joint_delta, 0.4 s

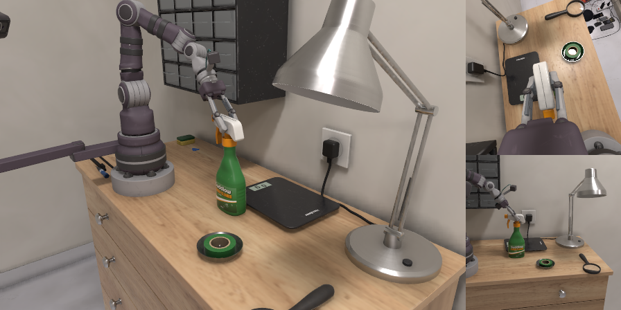R joints 0 -5 39 129 23 19 25, 267 102 931, 65 1 -76, 0 -100 -1, 24. Camera 897 -348 1142, -76 55 -34, 59 80 -2

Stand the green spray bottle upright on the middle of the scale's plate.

R513450465441445588450491
